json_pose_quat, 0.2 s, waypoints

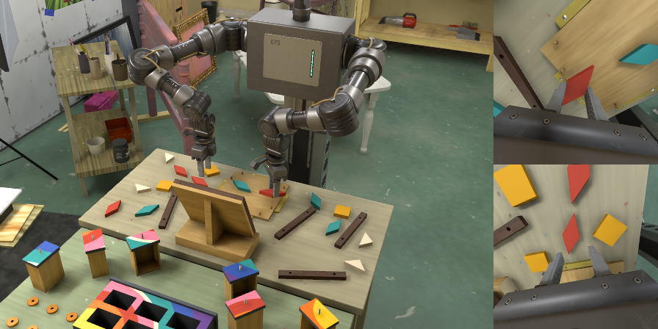R 379 -236 888, -1 0 -100, -100 -4 1, 47. L 393 48 887, 0 0 -100, -77 -64 0, 36. Base. Camera 1756 539 1948, -77 -33 -55, -40 91 1
{"right": {"position": [0.379, -0.236, 0.888], "rotation": [0.000, 0.721, -0.693, -0.004], "gripper": 0.047}, "left": {"position": [0.393, 0.048, 0.887], "rotation": [0.001, 0.906, -0.423, 0.001], "gripper": 0.036}, "base": [0.000, 0.000, 0.000]}

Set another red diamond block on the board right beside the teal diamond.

{"right": {"position": [0.383, -0.259, 0.882], "rotation": [0.000, 0.724, -0.690, -0.003]}, "left": {"position": [0.357, 0.009, 0.884], "rotation": [0.001, 0.923, -0.386, 0.001], "gripper": 0.032}}
